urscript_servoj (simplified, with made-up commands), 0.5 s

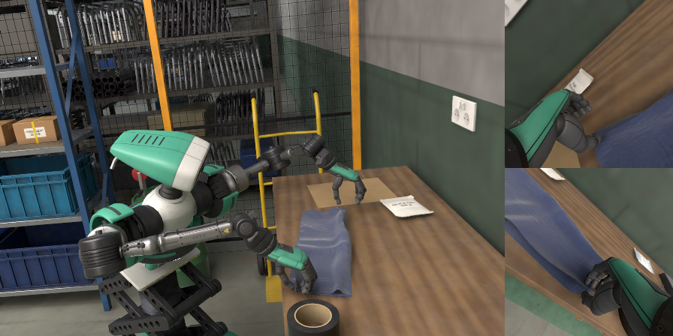R joints 137 38 -103 92 99 -53 15, 651 -49 15, 4 3 -100, 76 65 5, 13, tips 16 37 121, 21 64 124, 4 66 124, -12 65 121, -27 67 109. L joints 145 77 -97 109 71 -93 59, 569 399 62, 0 1 -100, -84 -54 0, 47, tips 15 -16 125, 21 -78 126, 4 -78 126, -13 -78 121, -27 -80 109. Torso joints 66. Camera 1200 -800 642, -62 72 -31, 77 63 -10
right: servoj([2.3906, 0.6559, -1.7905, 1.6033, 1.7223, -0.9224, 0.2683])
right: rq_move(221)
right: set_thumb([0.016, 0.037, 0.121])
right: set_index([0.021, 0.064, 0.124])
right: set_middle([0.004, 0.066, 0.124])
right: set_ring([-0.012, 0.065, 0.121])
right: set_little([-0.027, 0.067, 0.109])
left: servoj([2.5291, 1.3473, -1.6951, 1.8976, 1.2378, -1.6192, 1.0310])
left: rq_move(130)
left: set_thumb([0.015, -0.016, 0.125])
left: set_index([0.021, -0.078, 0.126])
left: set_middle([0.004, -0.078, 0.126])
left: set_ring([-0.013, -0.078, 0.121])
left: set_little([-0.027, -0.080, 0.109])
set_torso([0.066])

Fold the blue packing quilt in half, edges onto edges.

right: servoj([2.3694, 0.6720, -1.7734, 1.6077, 1.7487, -0.9206, 0.1919])
right: rq_move(255)
right: set_thumb([0.017, 0.049, 0.118])
right: set_index([0.021, 0.055, 0.122])
right: set_middle([0.004, 0.060, 0.123])
right: set_ring([-0.012, 0.060, 0.121])
right: set_little([-0.027, 0.061, 0.109])
left: servoj([2.5292, 1.3459, -1.6950, 1.8963, 1.2379, -1.6192, 1.0308])
left: set_index([0.021, -0.077, 0.126])
left: set_middle([0.004, -0.078, 0.125])
left: set_ring([-0.013, -0.079, 0.121])
left: set_little([-0.027, -0.081, 0.109])
